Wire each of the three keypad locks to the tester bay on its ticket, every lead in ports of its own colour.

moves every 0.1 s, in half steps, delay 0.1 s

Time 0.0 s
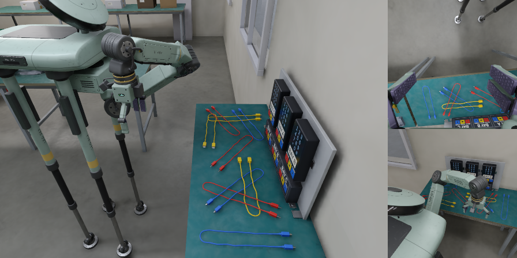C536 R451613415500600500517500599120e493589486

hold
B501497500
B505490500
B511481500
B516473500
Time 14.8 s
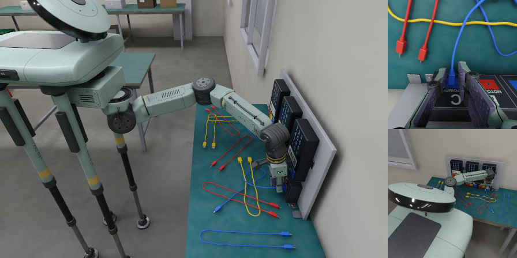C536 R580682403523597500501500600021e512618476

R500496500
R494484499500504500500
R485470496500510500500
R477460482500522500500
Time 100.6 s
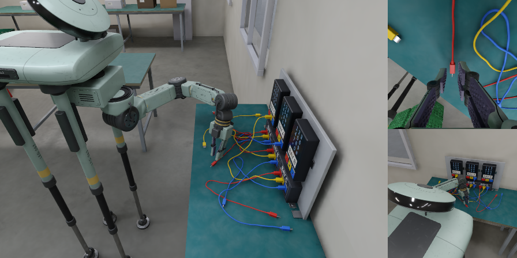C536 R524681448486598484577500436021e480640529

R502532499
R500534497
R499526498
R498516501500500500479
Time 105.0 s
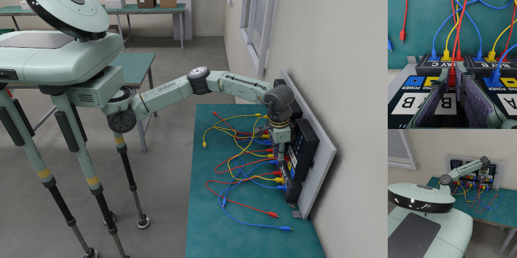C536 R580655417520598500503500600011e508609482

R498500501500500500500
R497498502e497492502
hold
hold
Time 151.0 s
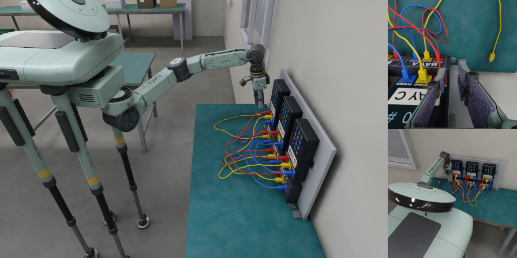C536 R580650505521598500499500600022e483614524

R519558613500504500500e502532509
R523572608500504500500e511538502
R524584602e515544496
R522584586502502499500e517540492
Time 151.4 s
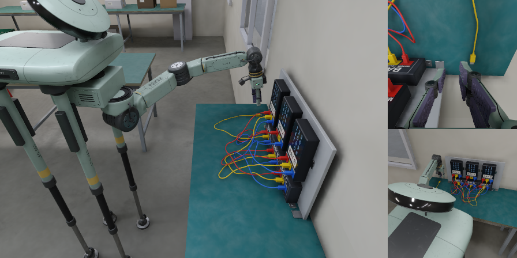C536 R585664530520598499502501600026e484621525

R517586572502502499500
R514574552
R508554531
R505534514
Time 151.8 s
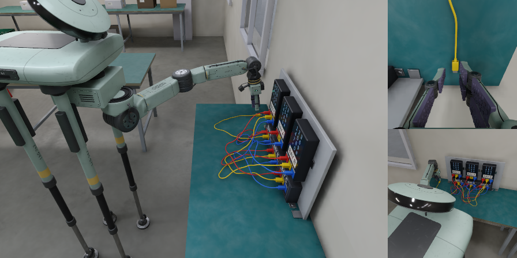C536 R587679542520598499503500600026e487629523

R502516503
hold
R500498500
hold
hold
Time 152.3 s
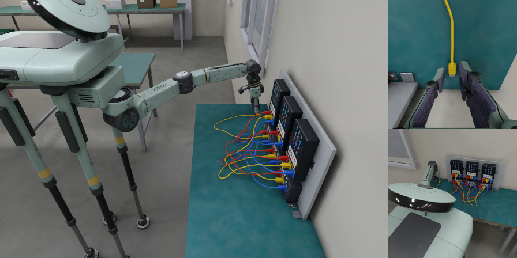C536 R587681542520598499503500600026e487630523

R502512499
R502524499
R502534499
R500534500
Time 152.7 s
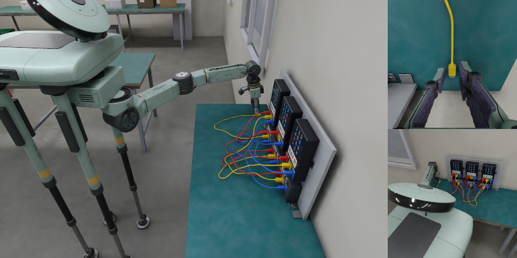C536 R588684542520598500503500600026e487632523

R500526500
R501516502500500500474
hold
hold
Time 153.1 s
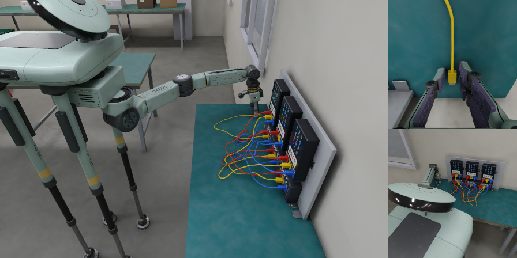C536 R588689542520598499503500600022e487635523

hold
hold
hold
hold
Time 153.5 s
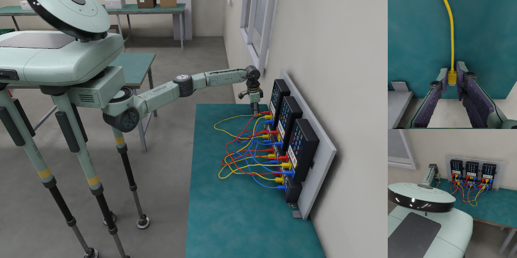C536 R588689542520598499503500600015e487635523

hold
R500498500
R499484498
R500464497
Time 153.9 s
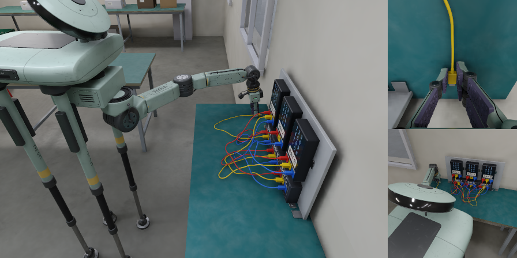C536 R588689542520598499503500600015e487634523

R497430490e497460500
R495402476e493446500
R486392451e488444507
R481394427e482446509
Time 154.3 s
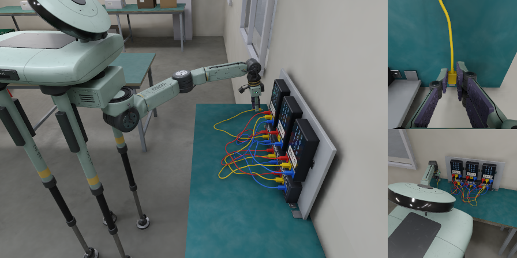C536 R587673539521598500503500600015e486625524

R475410406e476454511
R473422393e480460507
R470438383e485468504
R469446376e493472498
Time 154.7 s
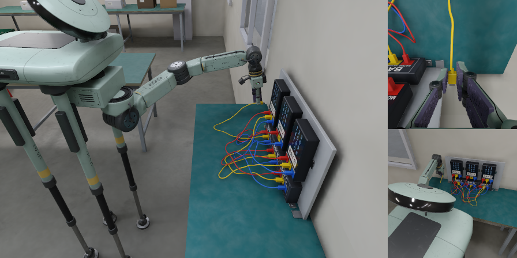C536 R583657522521598500503499600015e482618526

R468458374e498476494
R467464370e502472489
R469474371498502501500e508476484
R472482369e516482478
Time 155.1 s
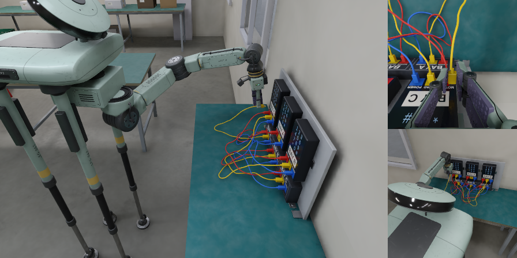C536 R575646494521598500503499600015e481610524

R471490364e524486472
R473498368e529488468
R479512366e536492461
R491526377499500498500e540500457
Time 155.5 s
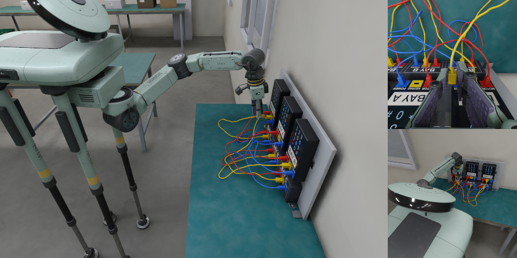C536 R569645466521598500504499600015e488607517

R508540404e542512459
R525548434e540520463
R534540469
R530528487
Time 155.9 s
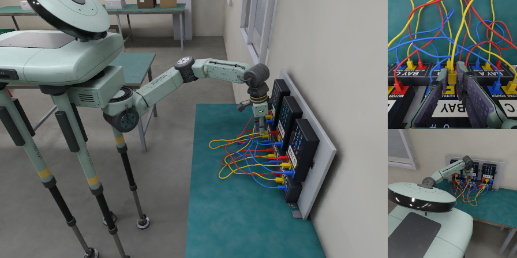C536 R572653448521598500504500600015e495611509

R517512500
R506504501
hold
hold
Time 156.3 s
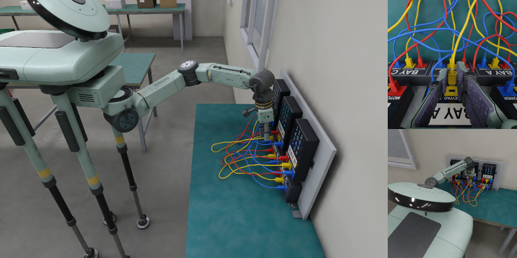C536 R575656447521598499504500600015e496612508

hold
R512500499500496503500
R520500497500494503500
R520500497500494503500
R516500501
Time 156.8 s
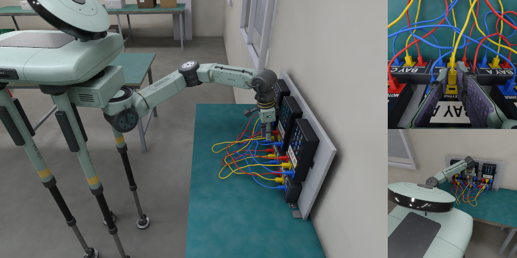C536 R578656447520598500502500600015e499612505

R516498501
R520498500502500499500
R523498498502500496500
R526500498501500492500
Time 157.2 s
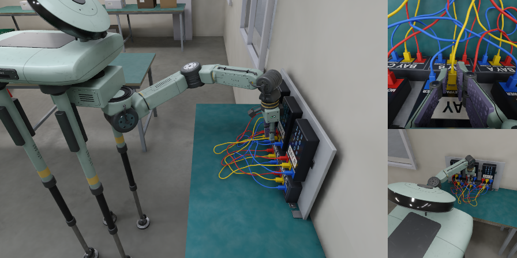C536 R580655447519598500501500600015e500612503

hold
hold
R508498501498500497500
R503498500
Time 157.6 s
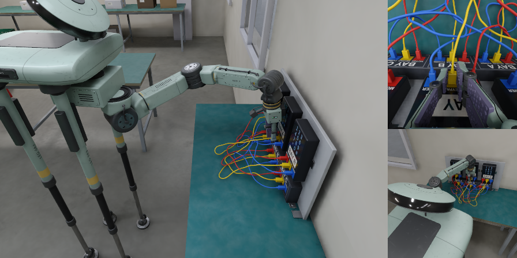C536 R582655447520598501501499600015e501613502

R498498501499500498500e495490504
R496498501e495490504
hold
hold
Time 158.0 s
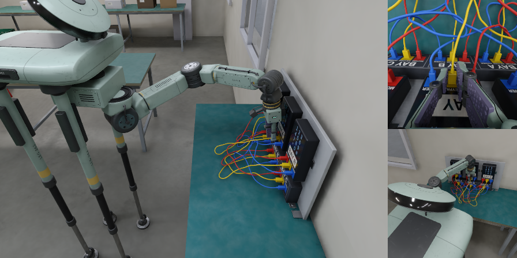C536 R582656447520598500501500600015e500612503

hold
R500498500
hold
hold
hold
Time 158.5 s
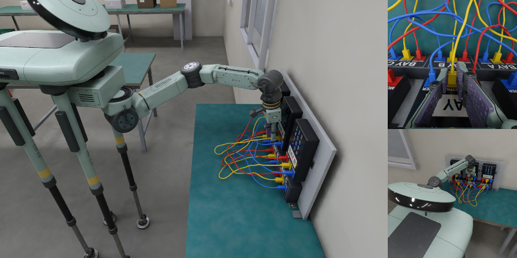C536 R582655447520598500501500600015e500612503

R498498501500500500510
R497498500
R497498500
hold
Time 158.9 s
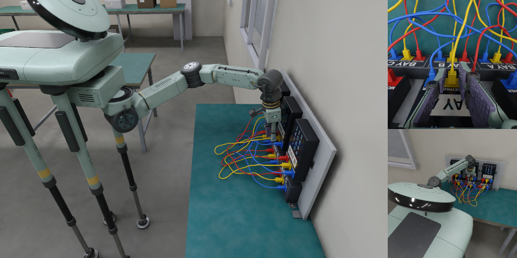C536 R581655447520598500501500600025e500612503

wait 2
R496494501
R488484501
R468472501
R438460501499500496500
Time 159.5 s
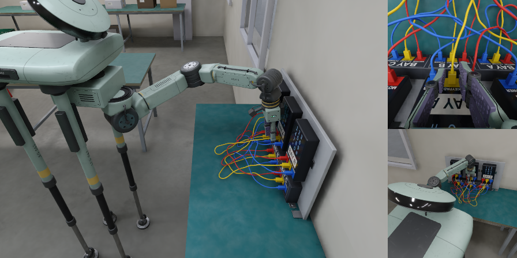C536 R579653447520598500501500600025e498610505

R411452504500500493535e446466555
R389450505500500490500e432462563
R378456507501500492500e428468564
R372462506500500493500e427476559
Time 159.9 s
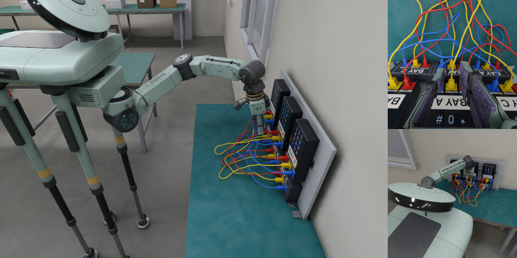C536 R560644448526596500501500600034e486604517

R376468505500500493500e429480553
R388476504500500493500e435484543
R411486504499500496500
R440498503500500497500
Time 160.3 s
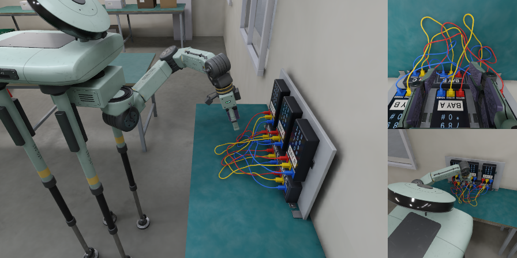C536 R536638449533594500501499600060e472600526

R466504501499500498500
R486506501
R496502501
hold
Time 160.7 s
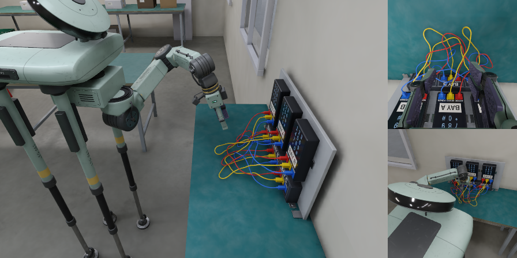C536 R530638449535594500501500600060e470601528

hold
hold
hold
hold
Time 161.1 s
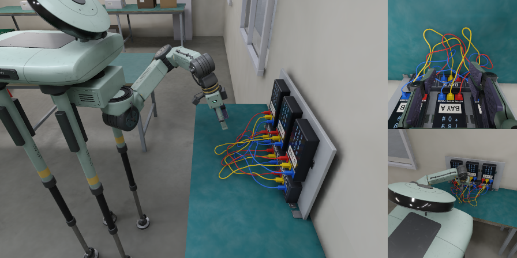C536 R530638449534594500501500600060e470601528

hold
hold
hold
hold
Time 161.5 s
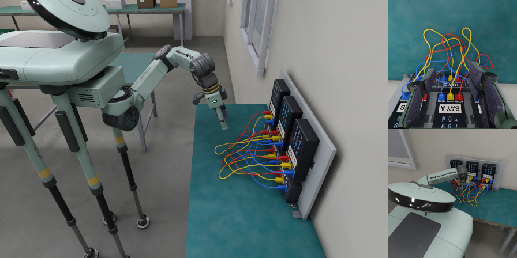C536 R530638449534594500501500600060e470601528

done
